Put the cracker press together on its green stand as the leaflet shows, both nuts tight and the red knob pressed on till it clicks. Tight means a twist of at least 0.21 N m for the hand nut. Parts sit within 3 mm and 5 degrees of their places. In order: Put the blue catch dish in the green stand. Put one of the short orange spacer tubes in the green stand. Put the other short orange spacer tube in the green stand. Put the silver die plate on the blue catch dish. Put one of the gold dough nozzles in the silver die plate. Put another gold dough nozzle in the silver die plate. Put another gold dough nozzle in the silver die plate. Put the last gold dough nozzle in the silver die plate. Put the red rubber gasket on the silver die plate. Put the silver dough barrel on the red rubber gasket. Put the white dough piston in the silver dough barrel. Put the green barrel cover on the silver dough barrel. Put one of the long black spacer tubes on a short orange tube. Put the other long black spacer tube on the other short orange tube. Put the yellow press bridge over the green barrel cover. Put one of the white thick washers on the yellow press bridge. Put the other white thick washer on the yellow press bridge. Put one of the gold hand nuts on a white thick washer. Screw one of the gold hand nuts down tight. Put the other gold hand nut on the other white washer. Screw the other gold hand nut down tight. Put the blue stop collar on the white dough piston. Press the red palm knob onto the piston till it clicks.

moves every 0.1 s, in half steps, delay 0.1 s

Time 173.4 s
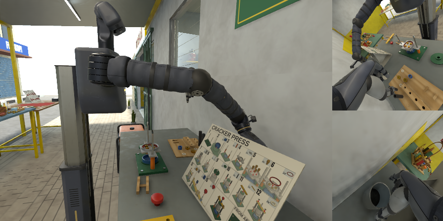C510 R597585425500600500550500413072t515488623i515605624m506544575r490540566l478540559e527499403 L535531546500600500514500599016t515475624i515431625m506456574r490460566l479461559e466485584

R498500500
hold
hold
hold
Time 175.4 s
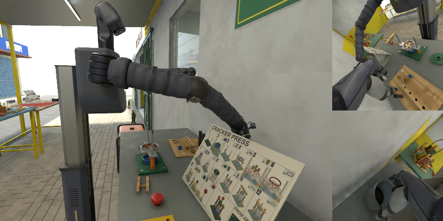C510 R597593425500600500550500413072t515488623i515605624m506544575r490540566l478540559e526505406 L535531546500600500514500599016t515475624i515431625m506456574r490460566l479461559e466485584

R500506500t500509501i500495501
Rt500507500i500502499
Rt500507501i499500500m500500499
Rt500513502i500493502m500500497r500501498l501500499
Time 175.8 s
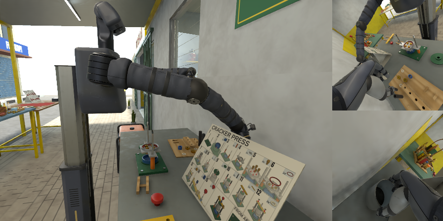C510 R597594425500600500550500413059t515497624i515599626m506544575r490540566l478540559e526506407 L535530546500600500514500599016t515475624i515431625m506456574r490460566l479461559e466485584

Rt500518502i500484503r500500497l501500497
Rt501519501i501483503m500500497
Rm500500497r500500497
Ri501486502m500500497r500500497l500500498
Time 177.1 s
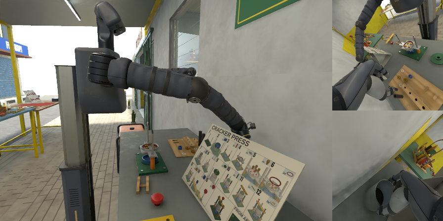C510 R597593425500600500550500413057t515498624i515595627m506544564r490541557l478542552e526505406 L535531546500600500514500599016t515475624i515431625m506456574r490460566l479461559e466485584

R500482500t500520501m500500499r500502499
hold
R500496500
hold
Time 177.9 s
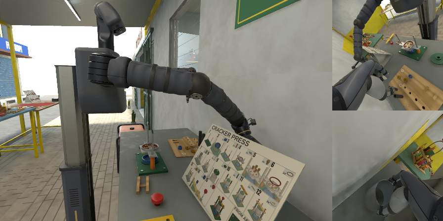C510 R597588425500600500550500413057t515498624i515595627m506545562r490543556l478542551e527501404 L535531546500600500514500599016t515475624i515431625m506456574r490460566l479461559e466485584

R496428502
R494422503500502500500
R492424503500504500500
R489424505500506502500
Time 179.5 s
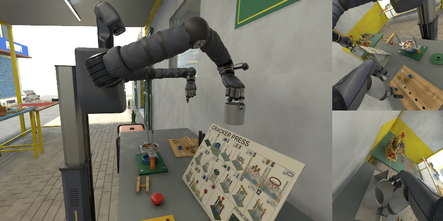C510 R571520436500600499511499401057t515498624i515595627m506545562r490543556l478542551e522459398 L535531546500600500514500599016t515475624i515431625m506456574r490460566l479461559e466485584

R418458536498540502500e479452532
R418470536500540502500e479456532
R420480536500538502500e479464526
R418488536500538502500e486478521
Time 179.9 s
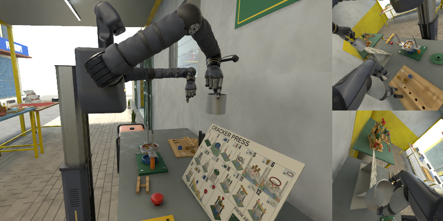C510 R556513443500600499485499401057t515498624i515595627m506545562r490543556l478542551e517447404 L535530546500600500514500599016t515475624i515431625m506456574r490460566l479461559e466485584

R418494536500540502500e490486515
R418502536500540502500e497494514
R418508538500538502500e501500508
R418514538500538502500
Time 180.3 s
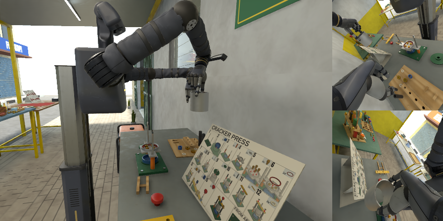C510 R535511451499600498454498411057t515498624i515595627m506545562r490543556l478542551e514443408 L535531546500600500514500599016t515475624i515431625m506456574r490460566l479461559e466485584

R418520536500540502500
R418526536500540502500
R418532538502538500500
R418538538502538500500e505512509
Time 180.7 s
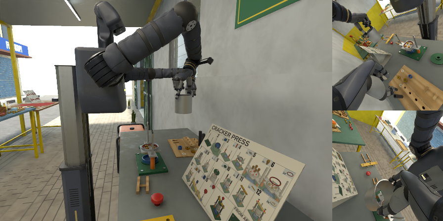C510 R517516459499600498431497428057t515498624i515595627m506545562r490543556l478542551e514443410 L535531546500600500514500599016t515475624i515431625m506456574r490460566l479461559e466485584

R418544536502540502500e514524505
R418552536502540502500e522538502
R420558536502540502500e525544507
R422566536502538502500
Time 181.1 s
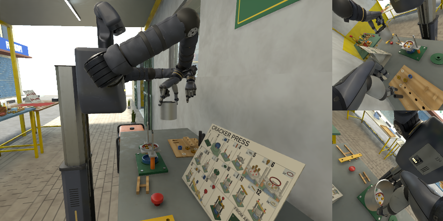C510 R499527467498600498413498451057t515498624i515595627m506545562r490543556l478542551e517447412 L535531546500600500514500599016t515475624i515431625m506456574r490460566l479461559e466485584

R424574535502536502500
R435576530502530502500
R445572525502526502500e520556518
R458570520502522502500e521558514
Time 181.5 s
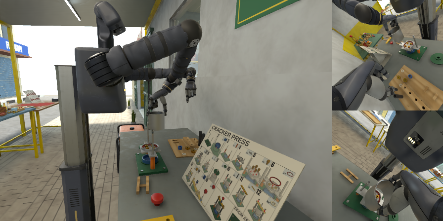C510 R486540473497600498404497471057t515498624i515595627m506545562r490543556l478542551e520455417 L535531546500600500514500599016t515475624i515431625m506456574r490460566l479461559e466485584

R469570513502516502500e517556516
R475570510502512500500e515560514
R479570508502508500500e515568508
R487558505502504500500e514568499
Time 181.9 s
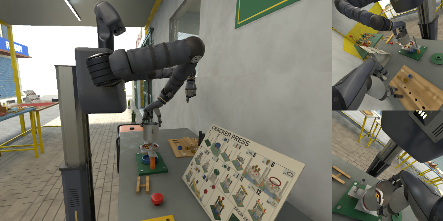C510 R478558476496600499401496485056t515498624i515595627m506545562r490543556l478542551e524468421 L535531546500600500514500599016t515475624i515431625m506456574r490460566l479461559e466485584

R494542503t502520501e511556495
R498520502502502500500e504528496
Re503510494
R500498498
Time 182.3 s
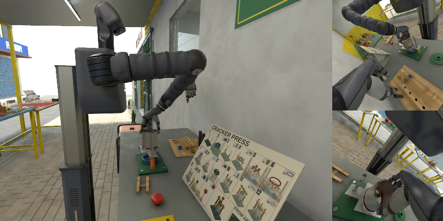C510 R476566477496600500401496487056t516498624i515595627m506545562r490543556l478542551e526479421 L535531546500600500514500599016t515475624i515431625m506456574r490460566l479461559e466485584

hold
hold
hold
hold
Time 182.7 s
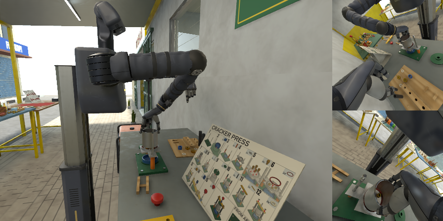C510 R476566477496600500401496486056t516498624i515595627m506545562r490543556l478542551e526480420 L535531546500600500514500599016t515475624i515431625m506456574r490460566l479461559e466485584

hold
Rt500520501i500489502
hold
R500502500
R500508502
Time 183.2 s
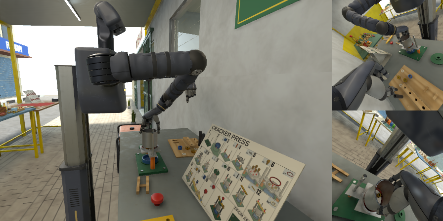C510 R476566477496600500401496486056t516499625i515595627m506545562r490543556l478542551e526480420 L535531546500600500514500599016t515475624i515431625m506456574r490460566l479461559e466485584

R500514502
R500514500
R500508500
R498502500
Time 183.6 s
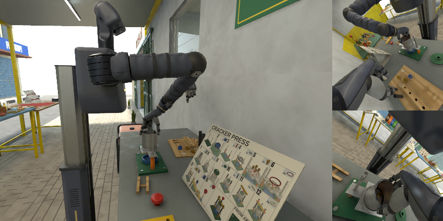C510 R477569477496600500401496487056t515500625i515596627m506545562r490543556l478542551e526482421 L535531546500600500514500599016t515475624i515431625m506456574r490460566l479461559e466485584

hold
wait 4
Rt499510500i500493501
Rt500501500i500499500
Rt500499500i500501500
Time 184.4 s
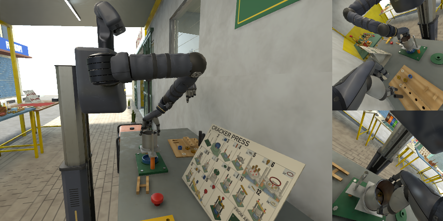C510 R477569477496600500401496486056t515500625i515596627m506545562r490543556l478542551e526482421 L535531546500600500514500599016t515475624i515431625m506456574r490460566l479461559e466485584

Rt500497500i500503499
Rt500497500i500503499
Rt500491499i500504499m500499502r500499502l500499501
Ri500505499m500499506r500498504l500498504
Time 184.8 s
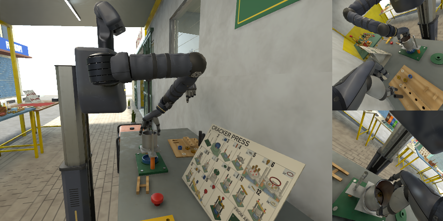C510 R476569477496600500401496486060t515496624i515598626m506545562r490543556l478542551e526482421 L535531546500600500514500599016t515475624i515431625m506456574r490460566l479461559e466485584

Rt500494499i500505499r500497505l501497504
Ri500504499m500500506r500499506l501499505
Rt500499500m500500506
R500492500m500500505r500500504l500500503
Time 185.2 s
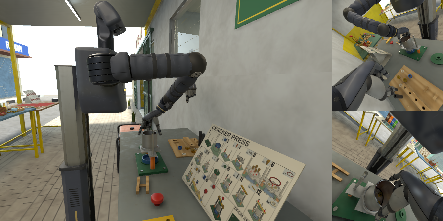C510 R476569477496600500401496486071t515488623i515604624m506544569r490540561l479539555e526482421 L535531546500600500514500599016t515475624i515431625m506456574r490460566l479461559e466485584

R500482500
R500474498m500500502r500500502l500500502
R498474498r500500502
R498482500
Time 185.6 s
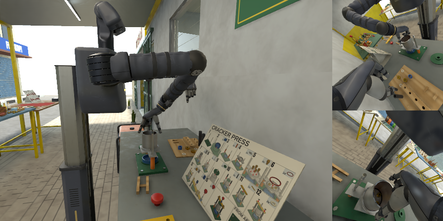C510 R476565477496600500401496486071t515488623i515604624m506544574r490540565l478539558e526480421 L535531546500600500514500599016t515475624i515431625m506456574r490460566l479461559e466485584

R500492500
hold
hold
hold
R500500500
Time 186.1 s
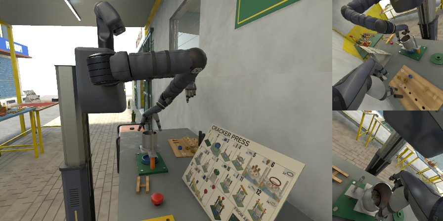C510 R476563477496600500401496487071t515488623i515604624m506544574r490540566l478539559e526478420 L535531546500600500514500599016t515475624i515431625m506456574r490460566l479461559e466485584

hold
Ri501502500
Ri503502500m500501511
Ri506502500m499514535
Ri507501500m499537547
Ri506500500m500558538
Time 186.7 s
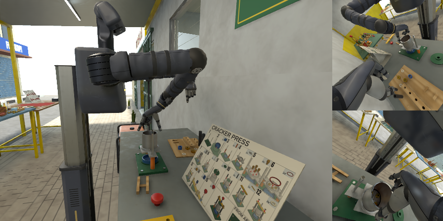C510 R476563477496600500401496486072t515488623i518606624m506544588r490540566l478539559e526478420 L535531546500600500514500599016t515475624i515431625m506456574r490460566l479461559e466485584

Rm501545517
Rm501527502
Rm501512499
hold
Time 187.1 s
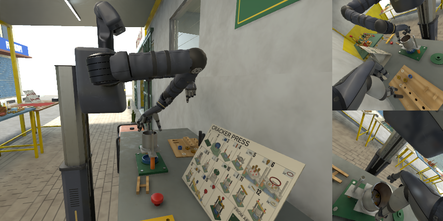C510 R476563477496600500401496486096t515488623i523602626m506599625r490540566l478539559e526478420 L535531546500600500514500599016t515475624i515431625m506456574r490460566l479461559e466485584

R504492500500502500500t500508501i500494499m500489500
R512482501500504500500t500511501i500491499m500487500
R528474501500510500500t500514501i500491500m500488500
R550472501500518500500t500513500i500489500m500488500
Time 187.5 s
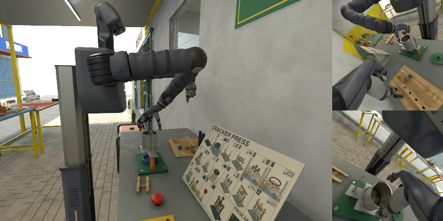C510 R477562477496600500401496487092t515492624i523598626m506599625r490540566l478539559e526477419 L535531546500600500514500599016t515475624i515431625m506456574r490460566l479461559e466485584

R572476501500526498500t500512500i500487500m500488500
R588480503500532498500t500513500m500488500
R594486503500534500500t500512500i500489500m500488500
R596490504500534500500t500511500i500488500m500488500
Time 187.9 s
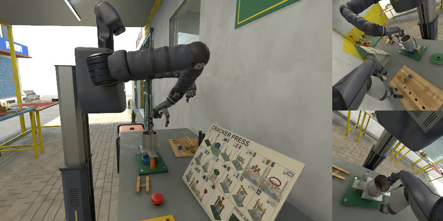C510 R492556478497600501400497507057t515510624i523582625m506582625r490540566l478539559e527475410 L535531546500600500514500599016t515475624i515431625m506456574r490460566l479461559e466485584

R594494503498534498500t500510500m500495500
R594496505498536498500t500504500i500495500m500495500
R594496505500536498500t500503500i500498500
R594498503500534498500t500499500m500499500
